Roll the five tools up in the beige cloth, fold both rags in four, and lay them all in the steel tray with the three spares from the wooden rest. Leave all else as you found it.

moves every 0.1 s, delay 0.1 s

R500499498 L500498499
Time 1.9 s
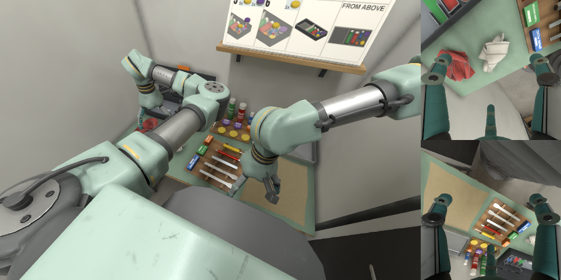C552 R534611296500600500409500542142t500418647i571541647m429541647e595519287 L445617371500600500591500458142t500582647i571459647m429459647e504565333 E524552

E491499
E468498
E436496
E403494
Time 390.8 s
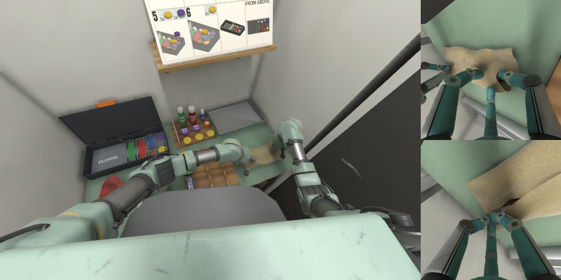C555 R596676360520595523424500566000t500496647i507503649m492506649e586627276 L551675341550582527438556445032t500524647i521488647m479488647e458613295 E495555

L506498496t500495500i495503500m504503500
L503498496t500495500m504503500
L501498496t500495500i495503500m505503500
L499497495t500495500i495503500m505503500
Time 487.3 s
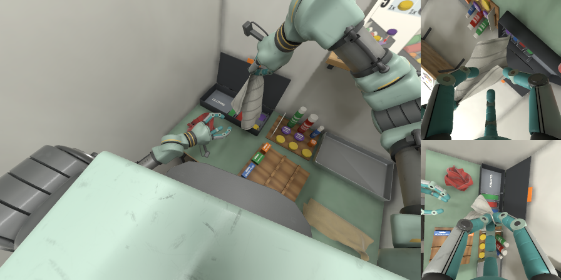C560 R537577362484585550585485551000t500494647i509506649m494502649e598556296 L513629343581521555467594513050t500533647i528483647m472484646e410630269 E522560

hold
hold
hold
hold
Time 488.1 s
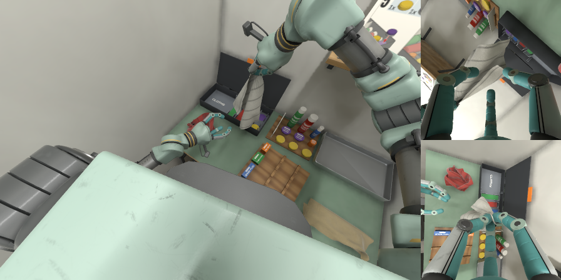C560 R537577362484585550585485551000t500494647i509506649m494502649e598556296 L513629343581521555467594513050t500533647i528483647m472484646e410630269 E522560

hold
hold
hold
hold
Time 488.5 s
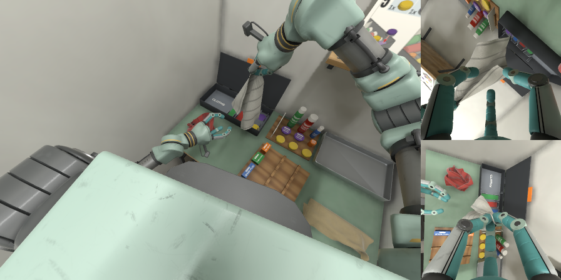C560 R537577362484585550585485551000t500494647i509506649m494502649e598556296 L513629343581521555467594513050t500533647i528483647m472484646e410630269 E522560

hold
hold
hold
hold
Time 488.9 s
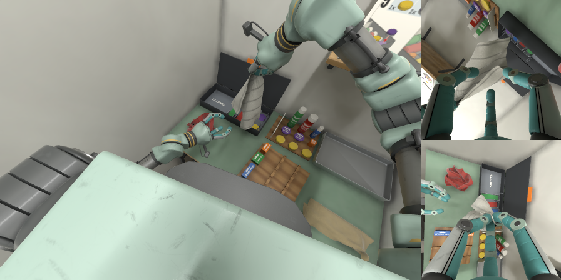C560 R537577362484585550585485551000t500494647i509506649m494502649e598556296 L513629343581521555467594513050t500533647i528483647m472484646e410630269 E522560

hold
hold
hold
hold
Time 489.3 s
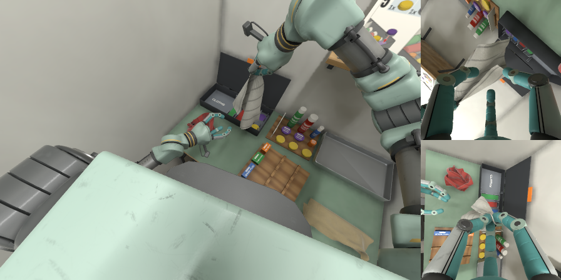C560 R537577362484585550585485551000t500494647i509506649m494502649e598556296 L513629343581521555467594513050t500533647i528483647m472484646e410630269 E522560

hold
hold
L500499499
R500499499 L500499500 B499499501
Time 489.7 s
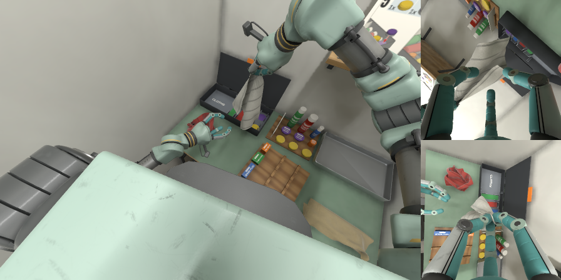C560 R537577362484585550585485551000t500494647i509506649m494502649e598556296 L513629343581521555467594513050t500533647i528483647m472484646e410630269 E522560

R499499501 L499499502 B499497502
R499498502500501500500 L499498503 B498495503
R499498503 L499498504 B497494503
R499498504 L498498506500501500500 B496492504
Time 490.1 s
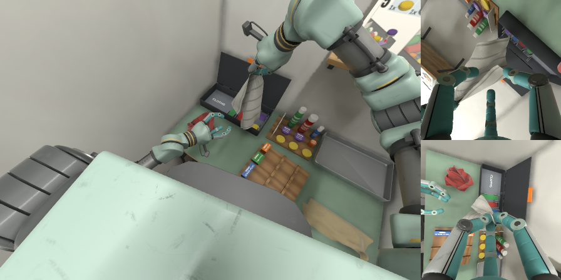C560 R537577362484585550585486551000t500494647i509506649m494502649e598556295 L513629343581521556467594513050t500533647i528483647m472484646e410629268 E522560

R497498506501501500500 L496499507 B495490505
R497499507501502500500 L496499509500502500500 B494489505
R497499508 L496499510 B494488506
R496499509500502500500 L495498512500502500500 B494487506
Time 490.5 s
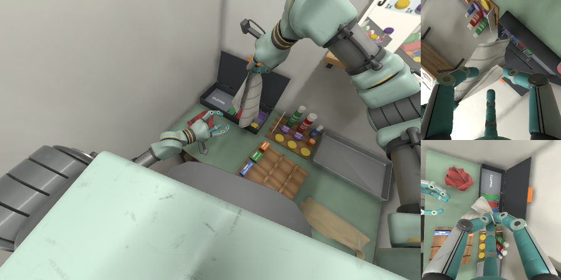C560 R537577364486585551586485549000t500494647i509506649m494502649e596556295 L512629345582521554468594513050t500533647i528483647m472484646e407626273 E522560

R496498511500502500500 L495499513500502500500 B494486507
R496498512 L495499514500502500500 B493486507
R496498512500502500500 L494499514501502500500 B493486507
R496498511501502500500 L494498514501502500500 B493486507
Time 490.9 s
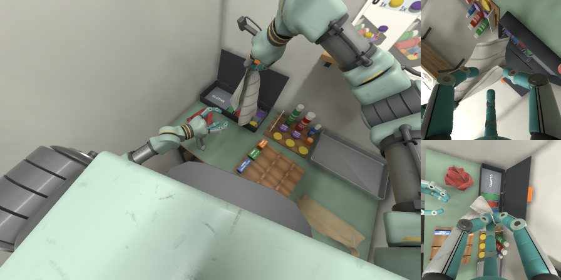C561 R536577368487585551587485547000t500494647i509506649m494502649e594556298 L512629350583521552468594514050t500533647i528483647m472484646e406624279 E522560

R496498511501502500500 L494498514500502500500 B493486507
R497499511501502500500 L495498514500502500500 B493486507
R497499511500502500500 L496498513500502500500 B493487507
R497498510500502500500 L496499512 B494488507
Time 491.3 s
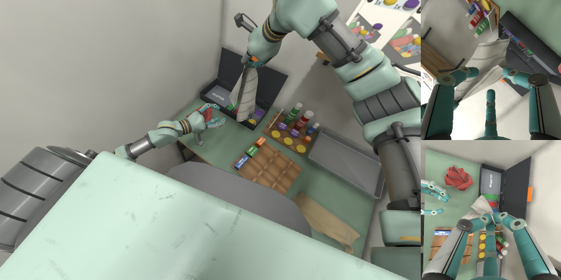C560 R534577373488585552588485546000t500494647i509506649m494502649e589555299 L509629355584520550469594515050t500533647i528483647m472484646e401618285 E522560

R497498509 L496499511500502501500 B495489506
R496498508500502501500 L496499510 B495489505
R498499507 L497498509 B495491504
R499498505 L498498507500501500500 B496493503
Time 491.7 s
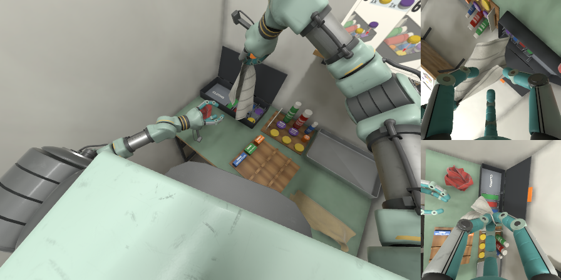C560 R533576382489585551589486543000t500494647i509506649m494502649e586553306 L508628365585521548468594515050t500533647i528483647m472484646e400613297 E522560

R499498504501501500500 L498498505 B498495503
B499496502
R499499502 L499499503
L500499500
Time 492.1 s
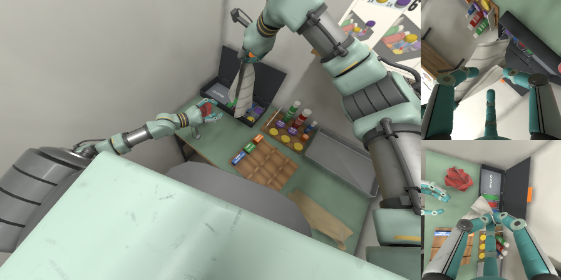C561 R532574378489585552589485543000t500494647i509506649m494502649e584552302 L506626361585521548469594516050t500533647i528483647m472484646e397609294 E522560

hold
hold
hold
hold
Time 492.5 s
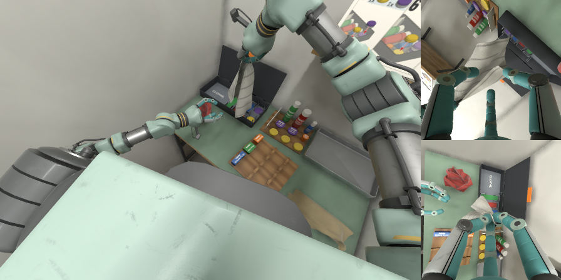C561 R531574378489585552589485542000t500494647i509506649m494502649e584552301 L506626361585521548469594515050t500533647i528483647m472484646e397609294 E522560

hold
hold
hold
hold
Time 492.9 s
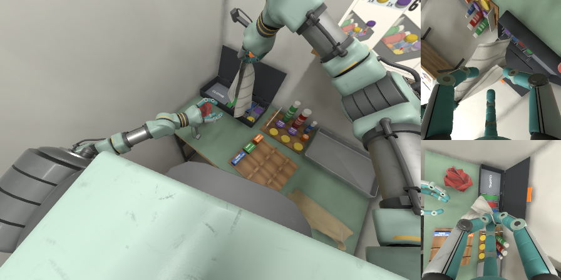C561 R532574378489585552589485542000t500494647i509506649m494502649e584552301 L506626361585521548469594515050t500533647i528483647m472484646e397609294 E522560

hold
hold
hold
hold
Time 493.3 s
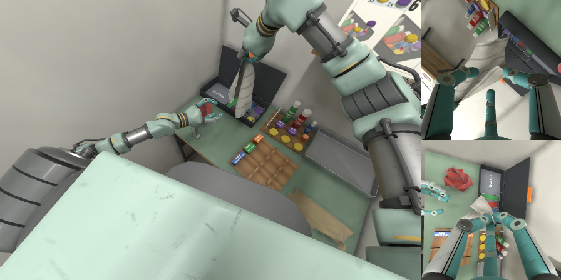C561 R532574378489585552589485542000t500494647i509506649m494502649e584552301 L506626361585521548469594515050t500533647i528483647m472484646e397609294 E522560

hold
hold
hold
hold
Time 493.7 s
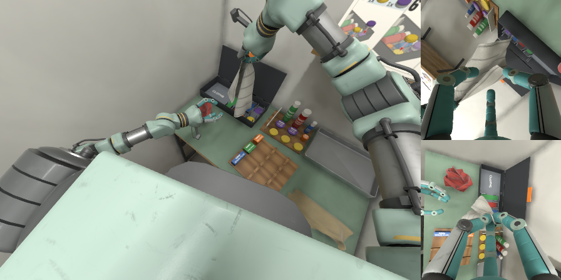C561 R532574378489585552589485542000t500494647i509506649m494502649e584552301 L506626361585521548469594515050t500533647i528483647m472484646e397609294 E522560

hold
hold
hold
hold
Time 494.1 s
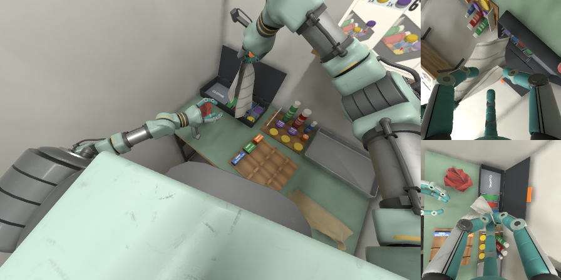C561 R532574378489585552589485542000t500494647i509506649m494502649e584552301 L506626361585521548469594515050t500533647i528483647m472484646e397609294 E522560

hold
hold
hold
hold
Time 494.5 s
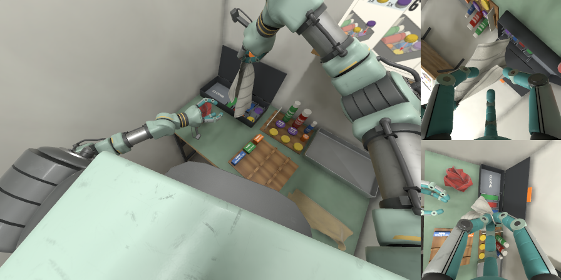C561 R532574378489585552589485542000t500494647i509506649m494502649e584552301 L506626361585521548469594515050t500533647i528483647m472484646e397609294 E522560

hold
hold
hold
hold
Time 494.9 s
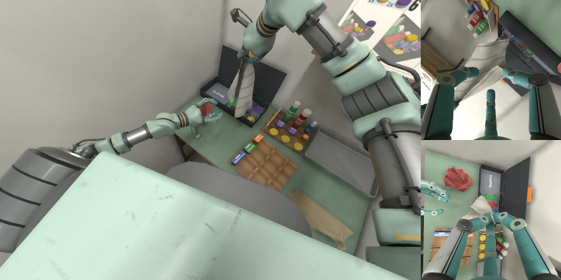C561 R532574378489585552589485542000t500494647i509506649m494502649e584552301 L506626361585521548469594515050t500533647i528483647m472484646e397609294 E522560

hold
hold
hold
hold
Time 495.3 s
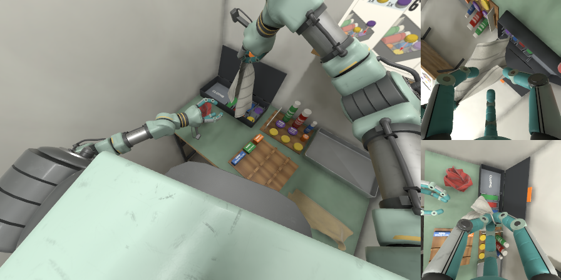C561 R532574378489585552589485542000t500494647i509506649m494502649e584552301 L506626361585521548469594515050t500533647i528483647m472484646e397609294 E522560

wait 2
R500498499500503502500 L503499500503496501500
R499498499499506504500 L506500503505492501500
R499498500499508505500 L507501505507489501500
R499498500499508506500 L507501506508488501500
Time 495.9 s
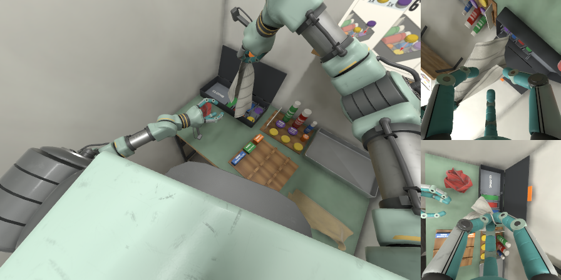C561 R531574378489585552591488539000t500494647i509506649m494502649e584552301 L507626362583520552467593517050t500533647i528483647m472484646e400613291 E522560

R498499500499509506500 L507501506508487502500
R498499500499509506500 L507502506508487502500
R498499500498509506500 L507502507507487502500
R498498501498509506500 L506502507507487502500
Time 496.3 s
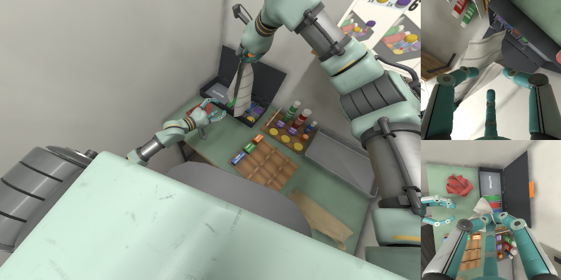C561 R531574379488585552595495530000t500494647i509506649m494502649e583551302 L509627365574516565463591520050t500533647i528483647m472484646e412625281 E522560

R498498501499509506500 L507502506507487502500
R498498501499509506500 L507502506508487502500
R498499500499509506500 L508502506508487501500
R499499500499508506500 L507501506508488501500
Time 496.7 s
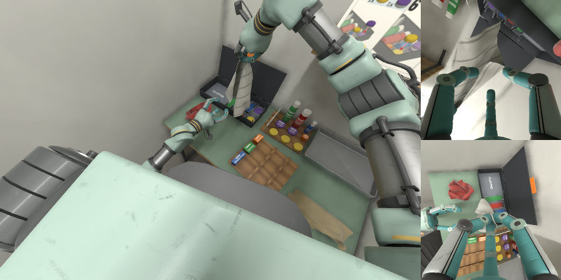C561 R530574380488585552598503519000t500495647i509506649m494502649e581551302 L511628368563510577458588523050t500533647i528483647m472484646e430634269 E522560

R499498499499506504500 L506500503505491501500
R500498499
L501499500
hold
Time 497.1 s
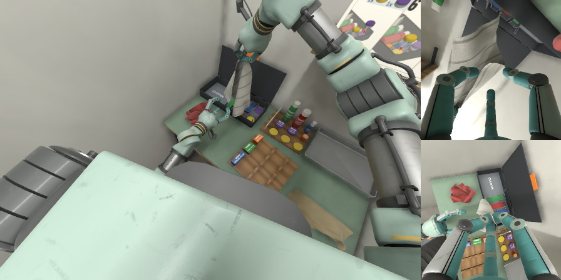C561 R529574381488585551599506514000t500495647i509506649m494502649e580551303 L512628370556507582455586523050t500533647i528483647m472484646e438636265 E522560

L500499499
hold
hold
hold
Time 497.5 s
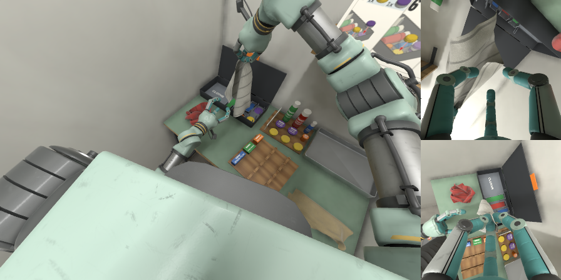C561 R529574381488585551599506514000t500495647i509506649m494502649e581551302 L512629370556507582455586523050t500533647i528483647m472484646e439636264 E522560

R501499498 L501498499
L501498499
R501499498
hold
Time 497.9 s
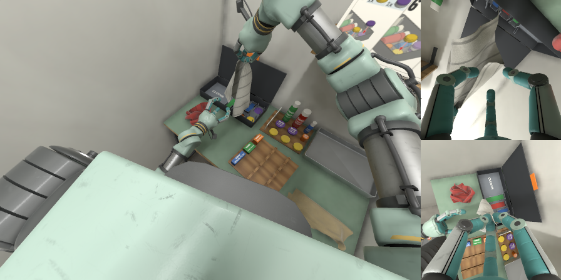C561 R529574381488585551599506514000t500495647i509506649m494502649e581551303 L512628370556507582455586523050t500533647i528483647m472484646e439636264 E522560

L501498498
hold
hold
hold
hold
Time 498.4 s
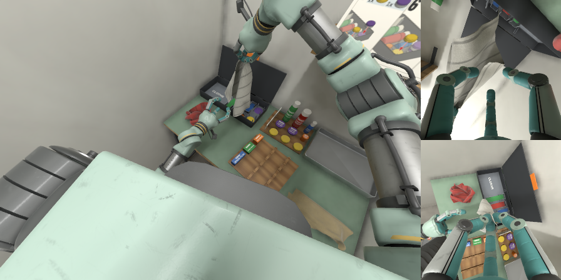C561 R529574381488585551599506514000t500495647i509506649m494502649e581551302 L512628370556507582455586523050t500533647i528483647m472484646e439636264 E522560

hold
hold
hold
hold
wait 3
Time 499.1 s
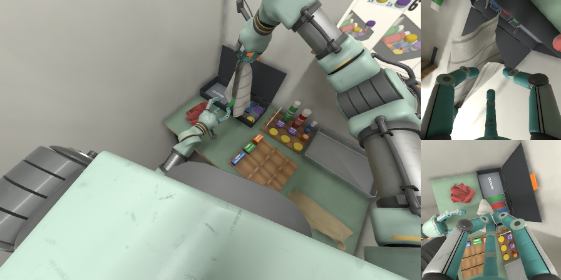C561 R529574381488585551599506514000t500495647i509506649m494502649e581551302 L512628370556507582455586523050t500533647i528483647m472484646e439636264 E522560

hold
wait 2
Le497499505
Le492498509
Le489497512
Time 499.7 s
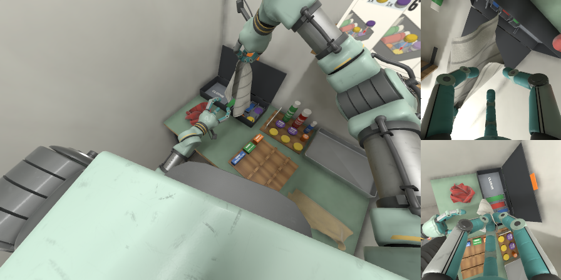C561 R529574381488585551599506514000t500495647i509506649m494502649e581551302 L512628370556508582455586523050t500533647i528483647m472484646e439636264 E522560

L500498499501499501500e489497512
L503498499503498505500
L505498500505496511500
L508498499507494516500
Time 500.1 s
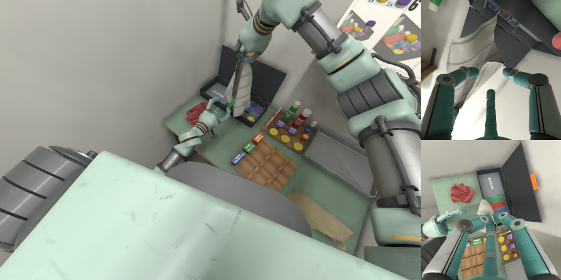C561 R529574381488585551599506514000t500495647i509506649m494502649e581551302 L513628370554508584451584524050t500533647i528483647m472484646e437635267 E522560

L509498499508493518500
L509498499508493519500
L509498499508493519500
L509498499508492519500
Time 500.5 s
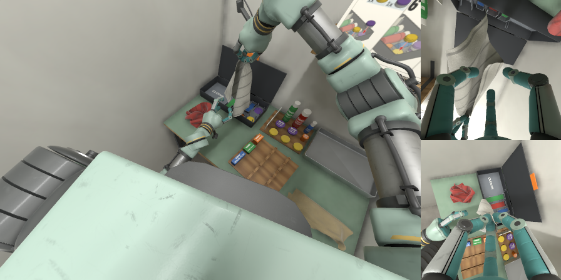C561 R529574381488585551599506514000t500495647i509506649m494502649e581551302 L515628370547511588435571526050t500533647i528483647m472484646e442636266 E522560

L509498499508492519500
L509498500508492519500
L509498500508493519500
L509498500508493519500
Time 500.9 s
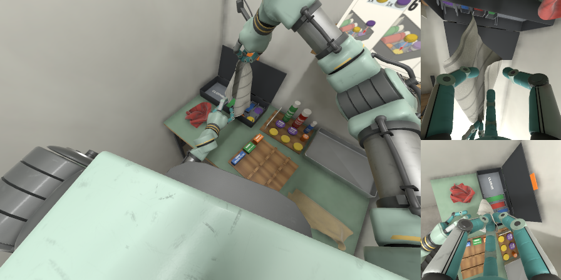C561 R529574381488585551599506514000t500495647i509506649m494502649e581551302 L518628371536512592419553525050t500533647i528483647m472484646e452637263 E522560

L508498499508493519500e521499501
L508499499508493519500e515498506
L508499499508493519500e510498511
L508499500508493518500e509498514
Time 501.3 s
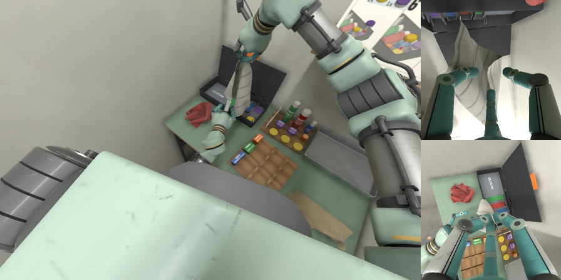C561 R529574381488585551599506514000t500495647i509506649m494502649e580551303 L520628371527510596408532522050t500533647i528483647m472484646e458637262 E522560

L508498500508492518500e507498516
L508498500508492518500e506497519
L508498500508493518500t500499500i499501500e505497520
L506498504506495514500m501500500e505497520
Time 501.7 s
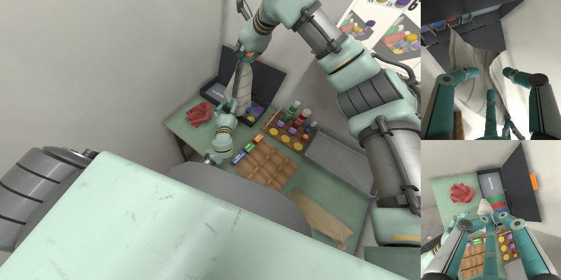C561 R529574381488585551599506514000t500495647i509506649m494502649e581551302 L522628372516506598402510516050t500533647i528483647m472484646e461636266 E522560

L503499509
L501499513
L501499515
L501498516
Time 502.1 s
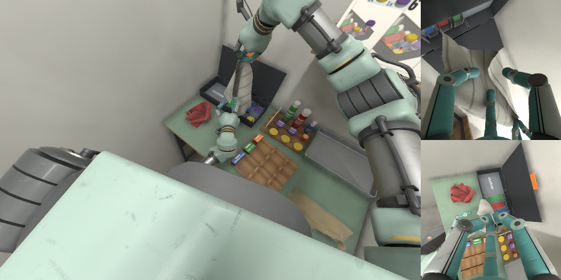C561 R529574381488585551599506514000t500495647i509506649m494502649e580551302 L523628375513503599401500513048t500532647i528484647m472484646e462635271 E522560

L501498516
L501498515
L501499514
L500499510
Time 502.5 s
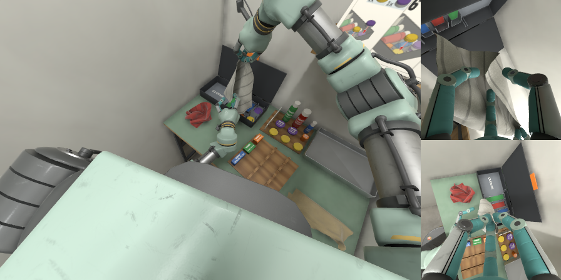C561 R529574381488585551599506514000t500495647i509506649m494502649e581551302 L524628380513503599401500513048t500532647i527484647m472484646e463634276 E522560

L500498506
hold
hold
hold
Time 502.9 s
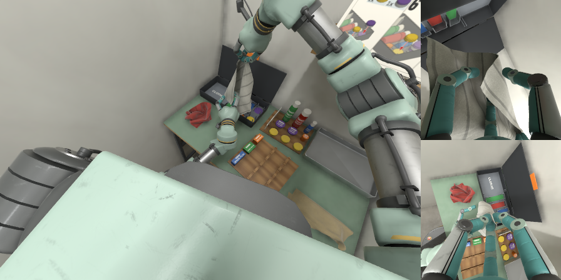C561 R529574380488585551599506514000t500495647i509506649m494502649e581551302 L524628383513503599401500513048t500532647i527484647m472484646e463634278 E522560

hold
hold
hold
L499499499
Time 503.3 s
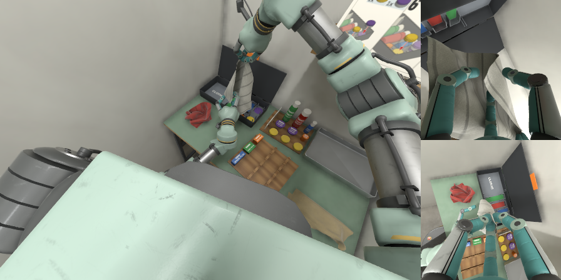C561 R529574380488585551599506514000t500495647i509506649m494502649e581551302 L524628383513503599401500513048t500532647i527484647m472484646e463634278 E522560

hold
hold
hold
hold
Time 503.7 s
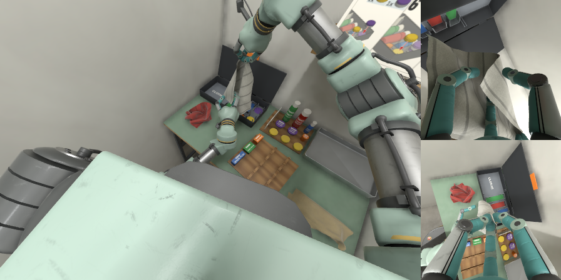C561 R529574380488585551599506514000t500495647i509506649m494502649e581551302 L524628383513503599401500513048t500532647i527484647m472484646e463634278 E522560

hold
hold
hold
hold
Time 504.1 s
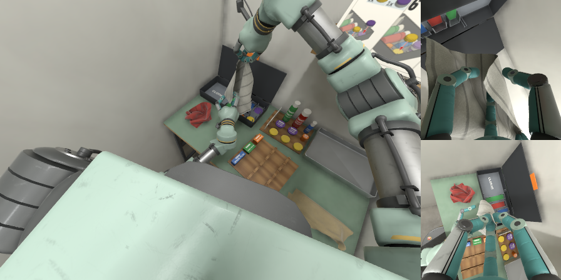C561 R529574380488585551599506514000t500495647i509506649m494502649e581551302 L524628383513503599401500513048t500532647i527484647m472484646e463634278 E522560

hold
hold
hold
hold
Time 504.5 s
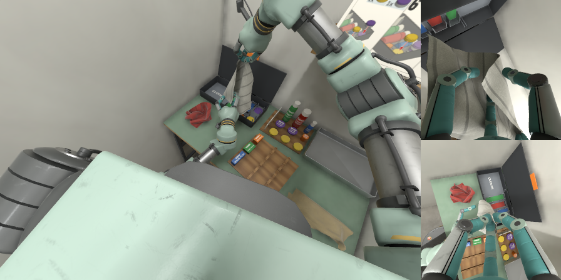C561 R529574380488585551599506514000t500495647i509506649m494502649e581551302 L524628383513503599401500513048t500532647i527484647m472484646e463634278 E522560

L500499498t500499500i499500500
L500499495t500497499i497502499m503502499
L500500493t500490497i487507496m512507496
L500500493t500495500i496503500m504502500
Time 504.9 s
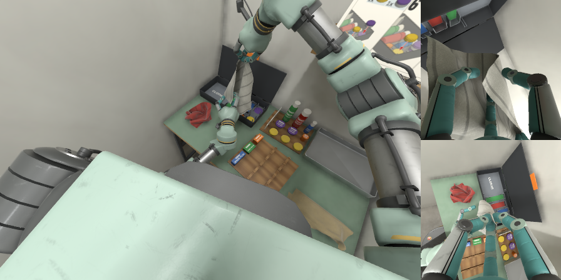C561 R529574380488585551599506514000t500495647i509506649m494502649e581551302 L524628382513503599401500513041t500528646i524486646m475486645e463634277 E522560

Lt500497501i498502501m502501501
Lt500499502i499500502m500500502
Lt500497501i497501501m502502501
Lt500495500i496502500m503502500
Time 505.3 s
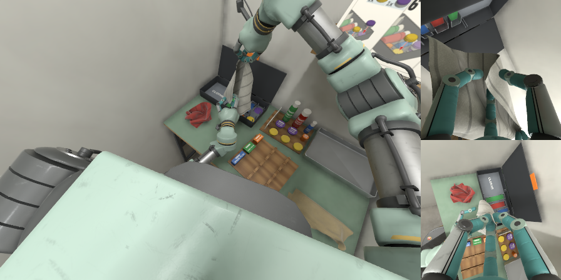C561 R529574381488585551599506514000t500495647i509506649m494502649e581551302 L524629381513503599401500513034t500525647i521488647m478487646e463634277 E522560

Lt500494500i496503500m504502500
Lt500494500i496503500m504502500
Lt500495500i496503500m504502500
Lt500495500i495503500m504503500
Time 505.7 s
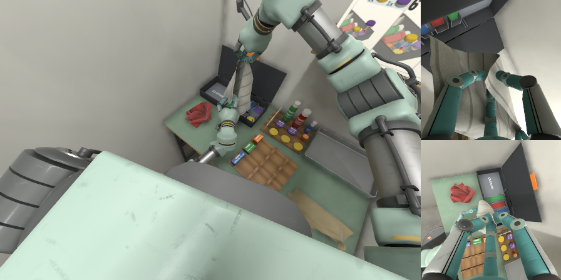C561 R529574380488585551599506514000t500495647i509506649m494502649e581551302 L524629381513503599401500513021t500517647i516491647m483490646e463634277 E522560

Lt500495500i495502500m504503500
Lt500495500i495502500m504503500
Lt500495500i495503500m504502500
Lt500494500i495503500m504502500
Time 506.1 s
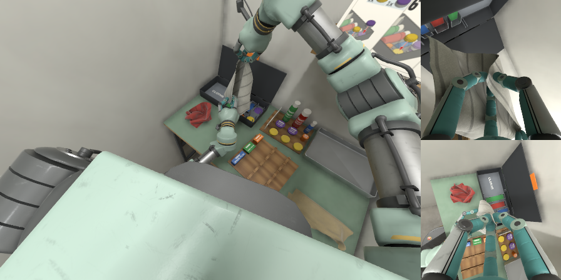C561 R529574381488585551599506514000t500495647i509506649m494502649e581551302 L524629381513503599401500513011t500512647i511493647m487493647e463634277 E522560

Lt500495500i495503500m504502500
Lt500494500i495503500m504502500
Lt500494499i494504499m505503500
Lt500492499i493505499m505503500
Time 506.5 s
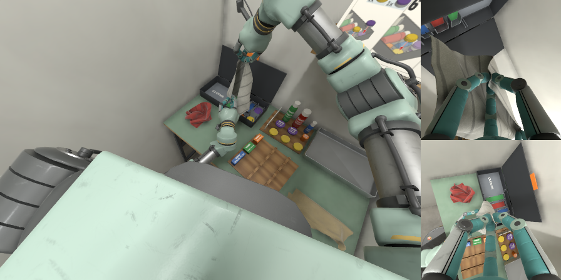C561 R529574380488585551599506514000t500495647i509506649m494502649e581551302 L524629381513503599401500513004t500508648i508495648m490494647e463634277 E522560

Lt500497498i497503498m506503499
Lm507504499
Lt500494497i494505496m505503498
Lt500482491i480512487m516510488
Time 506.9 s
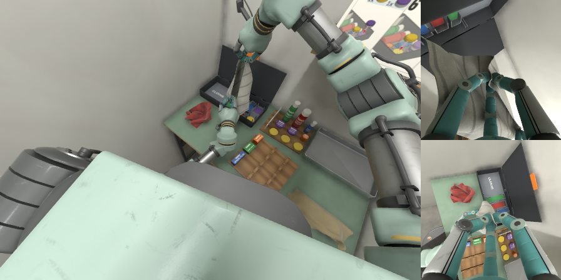C561 R529574381488585551599506514000t500495647i509506649m494502649e581551302 L524629381513503599401500513002t500509649i508495649m493495649e463634277 E522560

Lt500472484i469519476m527517477
Lt500467477i462523465m534521467
hold
hold
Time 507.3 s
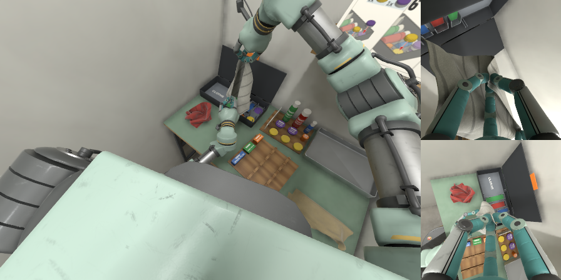C561 R529574381488585551599506514000t500494647i509506649m494502649e581551302 L524629381513503599401500513000t500506648i507494649m493494648e463634277 E522560

Lt500469478
hold
hold
hold
